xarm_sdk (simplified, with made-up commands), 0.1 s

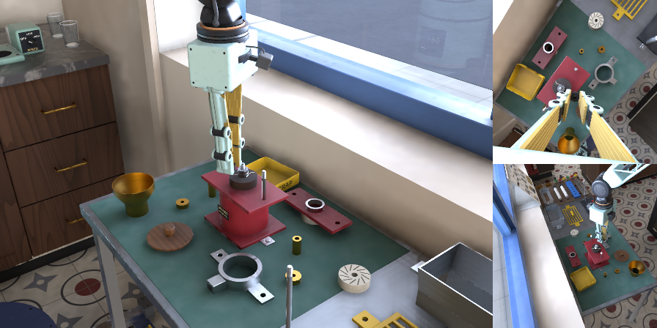R 547 -597 182, 0 0 -100, -86 -51 0, 22. Base. Camera 67 -1357 677, 49 72 -49, 82 -57 -2
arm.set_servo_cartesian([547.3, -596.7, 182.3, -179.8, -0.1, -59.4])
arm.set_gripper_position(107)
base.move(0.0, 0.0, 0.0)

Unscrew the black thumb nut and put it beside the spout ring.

arm.set_servo_cartesian([495.6, -614.3, 157.0, -180.0, 0.0, -65.2])
arm.set_gripper_position(2)
base.move(0.1, 0.0, 0.0)
